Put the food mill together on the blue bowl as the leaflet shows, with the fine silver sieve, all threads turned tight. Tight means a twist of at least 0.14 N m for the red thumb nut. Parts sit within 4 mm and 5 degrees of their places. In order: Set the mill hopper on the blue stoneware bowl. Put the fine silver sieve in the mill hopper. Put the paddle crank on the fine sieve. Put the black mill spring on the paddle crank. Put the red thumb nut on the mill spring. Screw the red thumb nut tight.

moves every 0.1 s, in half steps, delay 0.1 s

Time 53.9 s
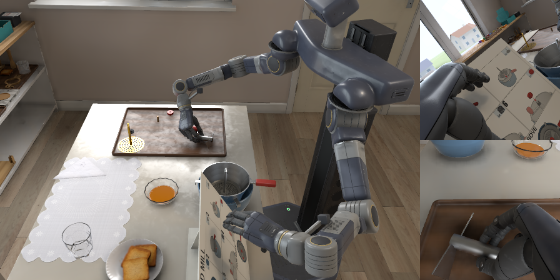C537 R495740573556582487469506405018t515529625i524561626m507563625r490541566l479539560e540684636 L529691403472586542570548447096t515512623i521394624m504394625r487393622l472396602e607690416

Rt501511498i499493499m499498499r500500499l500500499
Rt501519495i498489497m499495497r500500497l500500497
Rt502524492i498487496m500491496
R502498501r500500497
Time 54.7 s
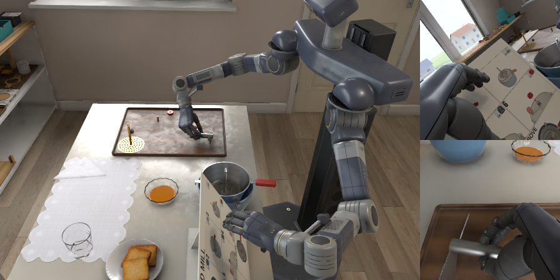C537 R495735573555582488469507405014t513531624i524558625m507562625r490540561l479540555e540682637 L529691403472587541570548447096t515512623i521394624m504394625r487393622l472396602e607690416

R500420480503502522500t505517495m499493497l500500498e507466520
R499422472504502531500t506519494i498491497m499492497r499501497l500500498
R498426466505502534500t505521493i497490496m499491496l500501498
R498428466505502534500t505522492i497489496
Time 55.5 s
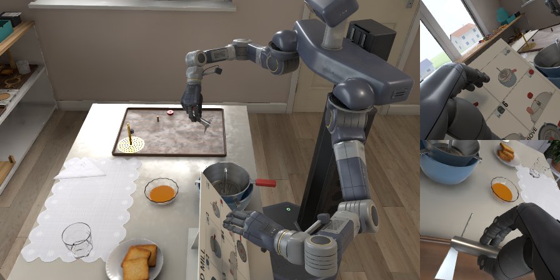C537 R493704559513599494466499406014t515531624i524559626m506561624r490542556l478541551e543667645 L529691403472587541570548447096t515512623i521394624m504394625r487393622l472396602e607690416

R518456436509500532500
R523462430509500534500
R527468425509500534500e446444472
R530472420510502533500
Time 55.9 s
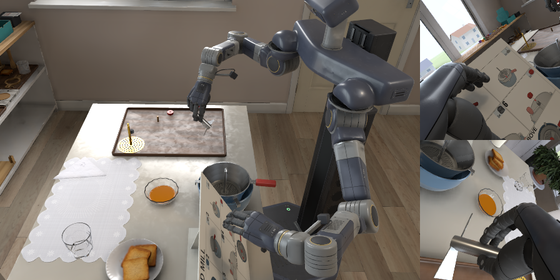C537 R496695545487599502466497406014t515531624i524559626m506561625r490543556l478542551e536657643 L529691403472587541570548447096t515512623i521394624m504394625r487393622l472396602e607690416

R534478415512502531500
R536482412512502531500
R536486409512502531500t502521493i498487495
R538488406512500531500
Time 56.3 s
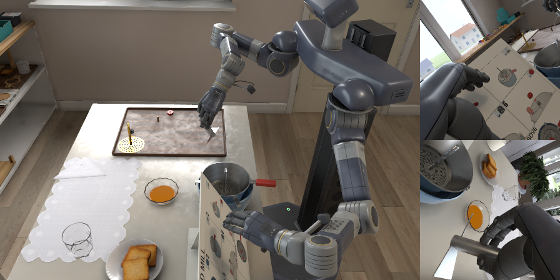C537 R502690526464593511466498406014t516531624i524559626m506561625r490543556l478542551e518644626 L529691403472587541570548447096t515512623i521394624m504394625r487393622l472396602e607691416

R541490406512500531500
R541490406512502531500e458458316
R541492406512502531500e485462314
R543492407513500530500e508476323
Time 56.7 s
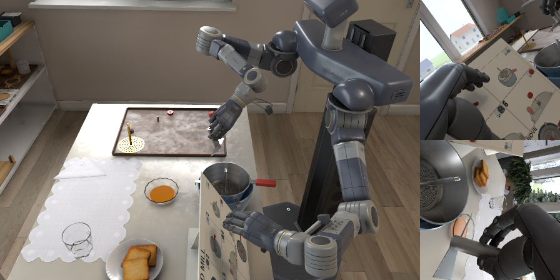C537 R509688505444580520466499406014t515531624i524559626m506561624r490543556l478542551e504635589 L529691403472587541570548447096t515512623i521394624m504394625r487393622l472396602e607691416

R541494413512500527500e525488344
R537494420511500526500e534496368
R532496434509500522500e539498394
R524498448507498518500
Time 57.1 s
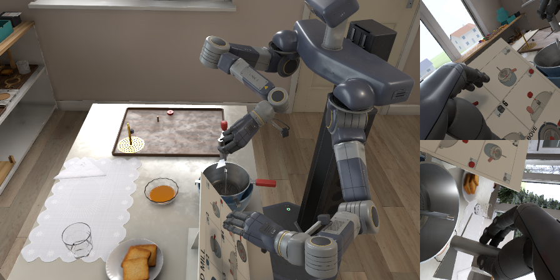C537 R517686486429565527465500406014t516531624i524559626m506561624r490543556l478542551e508631554 L529692403472586542570548447096t515512623i521394624m504394625r487393622l472396602e607690416

R518496463505498514500
R512498477504500508500
R508498489502500504500
hold
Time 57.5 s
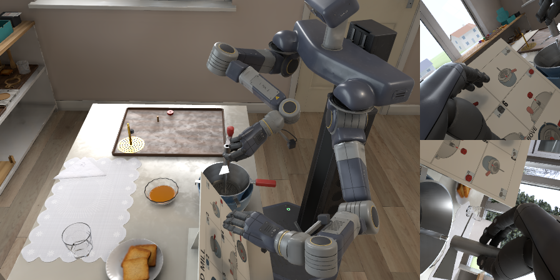C537 R520686479423557529465501406014t516531624i524559626m506561624r490543556l478542551e515631541 L529691403472586542570548447096t515512623i521394624m504394625r487393622l472396602e607691416

hold
hold
hold
Rt501521493i497487495m500493498
R500498503
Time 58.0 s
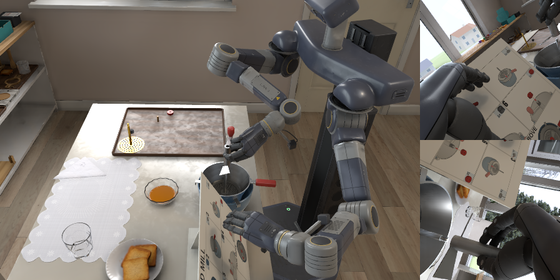C537 R520686479423557529465500406014t516531624i524559626m506561624r490543556l478542551e515632541 L529691403472586542570548447096t515512623i521394624m504394625r487393622l472396602e607691416

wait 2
R502498504
hold
R502500504
R500508503499500504500
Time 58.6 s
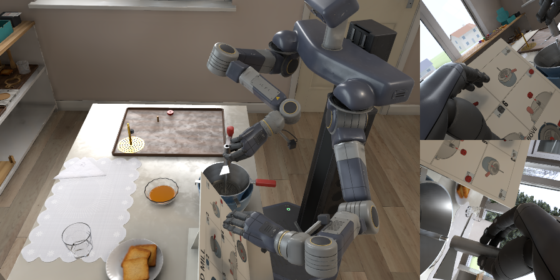C537 R520686479423557529465500406014t515531624i523559626m506561625r490543556l478542551e515631541 L529691403472586542570548447096t515512623i521394624m504394625r487393622l472396602e607691416

R500516503498500509500
R503512502498500509500
hold
R502504504500500500500
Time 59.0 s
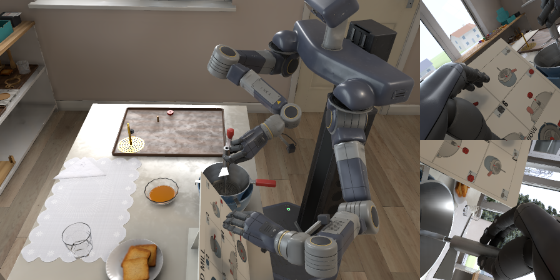C537 R520688479421554528465498406014t515531624i523559626m506561625r490543556l478542551e516633539 L529691403472586542570548447096t515512623i521394624m504394625r487393622l472396602e607691416

R500508503
R500510503
R503514502
R503524502e504508491
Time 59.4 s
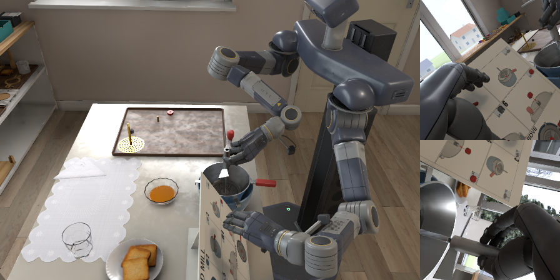C537 R520690479421554528465498406014t515531624i523559626m506561625r490543556l478542551e516634539 L529691403472586542570548447096t515512623i521394624m504394625r487393622l472396602e607691416

R500534503
R502542501
R503550500
R504554501
